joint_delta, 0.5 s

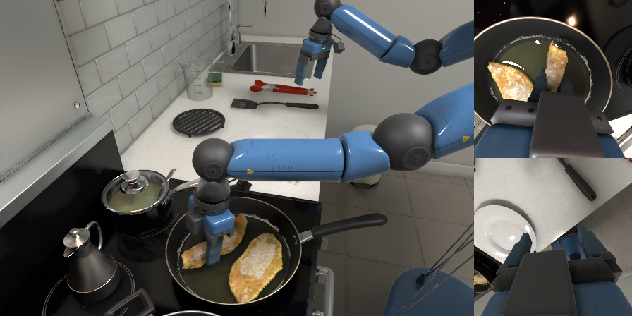R joints -12 51 69 0 -111 27, 697 -81 168, 14 3 -99, -25 -96 -6, 94. L joints 33 54 38 -4 -85 34, 622 594 36, 5 13 -99, 92 -39 0, 27. Torso joints 718. Camera 319 929 585, 45 -68 -58, -84 -54 -2

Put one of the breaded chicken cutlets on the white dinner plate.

R500499501500500500500 L501438726499367489495
